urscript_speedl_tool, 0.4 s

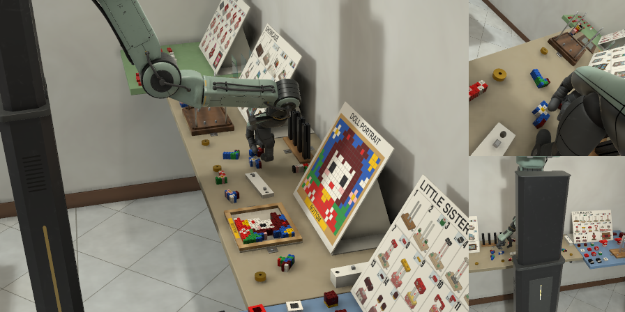R 34 900 1899, -2 100 0, -42 -1 91, 20, tips 22 28 129, 23 84 131, 8 52 89, -13 48 79. Base. Camera 940, -2 43 90, 100 5 0

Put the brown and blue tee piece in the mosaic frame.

speedl(in_tool([-0.075, 0.176, -0.004, 0.00, 0.00, -0.18]), a=5)
rq_move(210)
set_thumb([0.000, 0.000, 0.000])
set_index([0.000, 0.000, 0.000])
set_middle([0.000, 0.000, 0.000])
set_ring([0.000, 0.000, 0.000])
set_base([0.000, 0.000, 0.000])
